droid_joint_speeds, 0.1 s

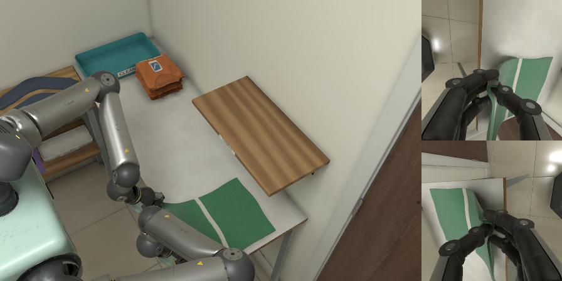R joints 82 19 -116 126 -82 -49 22, 414 -94 873, 46 -1 -89, -89 2 -46, 2, tips 0 -9 145, 23 -3 145, 0 10 148, -23 3 146. L joints 83 24 -118 128 -77 -50 16, 417 113 871, 46 0 -89, 89 0 46, 2, tips 0 7 146, 23 1 144, 0 -12 148, -23 -2 145. Torso joints 795. Base. Camera 179 -581 2130, 34 52 -78, 84 -54 1

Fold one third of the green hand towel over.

[0.24, 0.02, 0.00, 0.06, 0.14, 0.34, -0.08, 1.00, 0.000, 0.000, 0.000, 0.000, 0.000, 0.000, 0.000, 0.000, 0.000, 0.000, 0.000, 0.000, 0.26, 0.05, -0.05, 0.09, 0.17, 0.27, -0.06, 1.00, 0.000, 0.000, 0.000, 0.000, 0.000, 0.000, 0.000, 0.000, 0.000, 0.000, 0.000, 0.000, -0.001, 0.000, 0.000, 0.00]
